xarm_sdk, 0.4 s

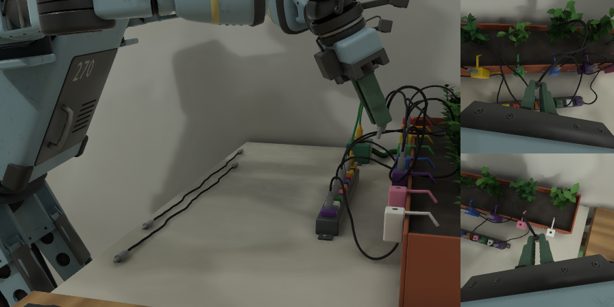R 669 -415 242, 42 15 -89, 33 -94 0, 10. L 694 -45 193, 49 -18 -85, -37 -93 -1, 11. Base. Camera 606 -1312 386, -15 96 -22, 99 15 0
right.set_servo_cartesian([669.2, -415.1, 241.6, -179.9, -26.8, 19.3])
right.set_gripper_position(77)
left.set_servo_cartesian([693.6, -44.7, 193.3, -179.2, -31.6, -22.1])
left.set_gripper_position(82)
base.move(0.0, 0.0, 0.0)

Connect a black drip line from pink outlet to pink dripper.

right.set_servo_cartesian([693.8, -361.6, 226.3, -179.7, -40.3, 7.8])
right.set_gripper_position(0)
left.set_servo_cartesian([664.8, -80.5, 158.4, -179.6, -45.1, -8.5])
left.set_gripper_position(0)
base.move(0.2, 0.0, 0.0)
